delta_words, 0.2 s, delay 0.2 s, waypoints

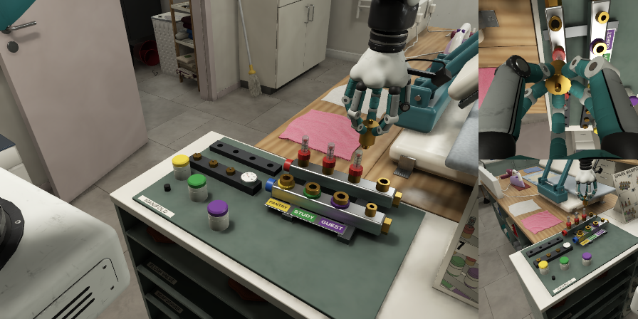R 246 340 611, 0 100 0, -100 0 6, 26, tips 0 -21 146, 20 -7 145, 12 17 146, -12 17 145, -20 -6 145. Base. Camera 538, -2 56 83, 100 3 0

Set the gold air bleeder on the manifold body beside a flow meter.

R right 42 down 30 near 26 ccw 22 close 14t500521487i474509483m484475480r516477483l526508483 B500500500
